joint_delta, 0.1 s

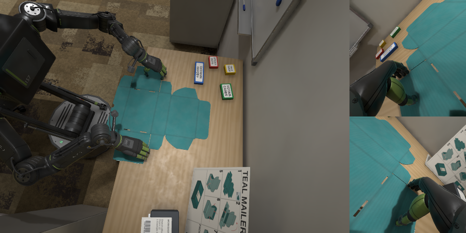R joints 64 36 -56 87 45 -79 35, 607 -201 816, -3 -5 -100, 100 9 -4, 96, tips 15 -9 124, 21 102 125, 4 102 125, -12 103 122, -28 102 103. L joints 61 36 -54 93 39 -86 47, 588 203 816, -4 4 -100, -100 -9 4, 66, tips 15 -6 124, 21 -87 125, 4 -87 125, -12 -88 122, -27 -90 109. Torso joints 294. Base. Camera 792 -352 1689, -5 37 -93, 97 22 4

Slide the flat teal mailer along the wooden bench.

R500498499495504497497498t500500500i500499500m500498501r500500500 L499499498495504497497498t500500500i500505500m500499500r500500500 B500500500
